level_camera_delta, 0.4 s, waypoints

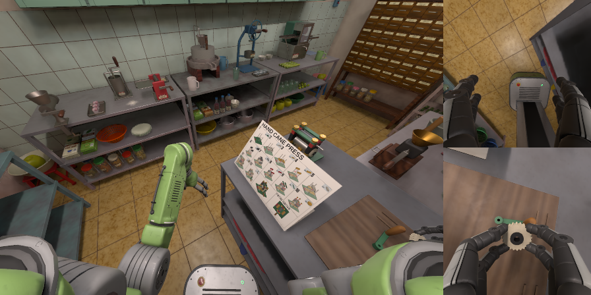R 628 542 103, -12 90 42, 77 -18 62, 26, tips 19 -21 145, 18 21 145, -18 21 145, -18 -21 145. L -145 626 325, 0 100 0, 100 0 -1, 126, tips 18 74 147, 18 -74 147, -18 -74 147, -18 74 147. Base. Camera 660, 0 72 69, 100 0 0

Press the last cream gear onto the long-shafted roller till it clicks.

R469454598546500528485t499526488i500464481m500464481r500536481 L500501500500500500500 B500500500
